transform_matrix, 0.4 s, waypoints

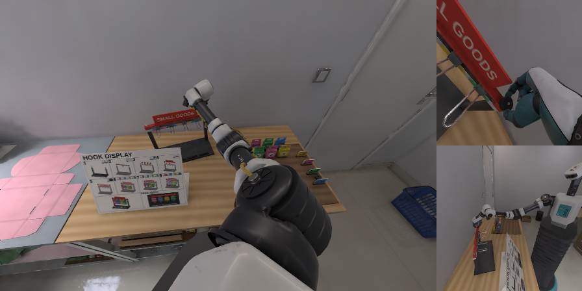R 535 -638 237, -10 -23 -97, 92 -40 0, 11, tips 6 27 123, 17 61 124, 6 44 65, -10 41 57, -21 40 52. Base. Head -56 46. Camera 39 -74 732, 39 -57 -72, -82 -57 0
matrix: 0.383 0.919 -0.097 0.535 0.889 -0.395 -0.232 -0.638 -0.252 0.002 -0.968 0.237; gripper: 0.011; thumb: 0.006 0.027 0.123; index: 0.017 0.061 0.124; middle: 0.006 0.044 0.065; ring: -0.010 0.041 0.057; little: -0.021 0.040 0.052
base: 0.000 0.000 0.000
head: -0.970 0.802

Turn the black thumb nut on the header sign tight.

matrix: 0.424 0.899 -0.108 0.535 0.869 -0.438 -0.231 -0.637 -0.255 0.004 -0.967 0.238; gripper: 0.000; thumb: 0.025 0.062 0.108; index: 0.021 0.035 0.112; middle: 0.006 0.045 0.063; ring: -0.010 0.043 0.056; little: -0.021 0.041 0.051
head: -0.968 0.801
